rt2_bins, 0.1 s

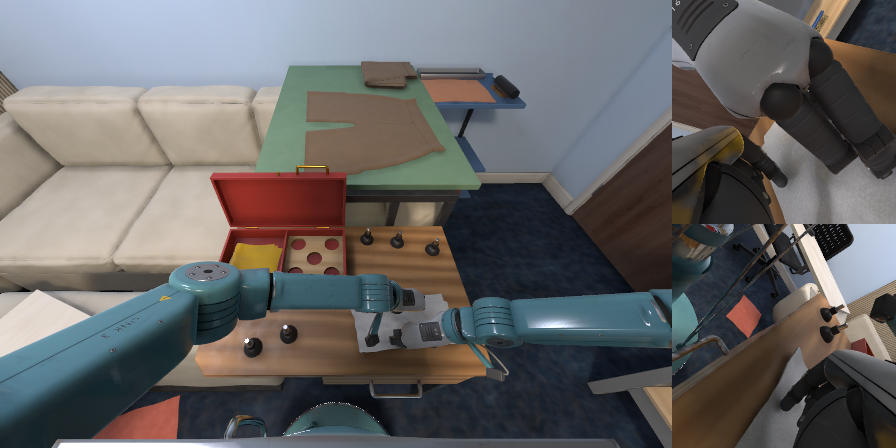R 323 -175 717, 26 1 -97, -7 100 -1, 37, tips 15 11 125, 15 82 125, 6 44 74. L 403 -168 717, 31 2 -95, -7 100 0, 36, tips 16 -11 124, 15 -82 125, 7 -43 74. Base. Head 0 50. Camera 148 0 1352, 64 0 -77, 0 -100 0

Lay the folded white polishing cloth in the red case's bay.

0 128 128 128 128 128 128 185 129 134 127 129 123 127 128 128 126 128 128 128 128 128 128 158 128 128 128 128 128 128 128 128 128 128 128 128 128 128
